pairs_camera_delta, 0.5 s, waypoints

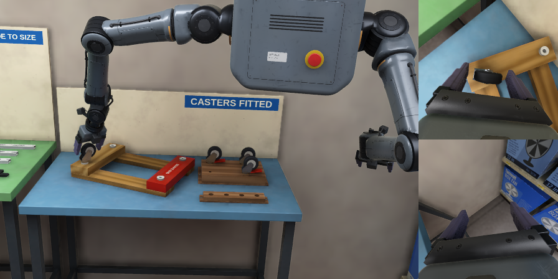R 609 94 1611, 36 41 84, 88 16 -45, 94. L -488 36 1763, -37 67 65, 76 -19 62, 83. Base. Camera 761, 5 -94 -34

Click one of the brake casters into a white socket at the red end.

R: position x=+1 y=+0 z=+0 | L: position x=+7 y=-49 z=-18 rotation rx=-0.1 ry=+0.1 rz=-0.2 | base forward=+0 left=+0 turn_left=+0.0
